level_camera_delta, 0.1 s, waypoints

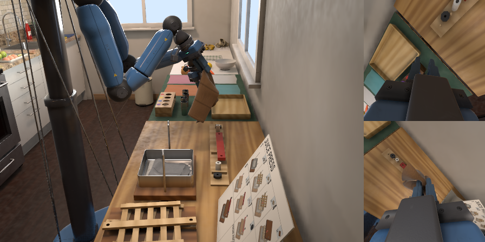R 88 336 1307, 58 81 9, 68 -42 -60, 12. L 106 537 1650, 34 94 -1, -83 30 -47, 23. Base. Camera 709, -1 40 92, 100 3 0

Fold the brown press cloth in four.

R498501521505505501494 L500500500500499500500 B500500500
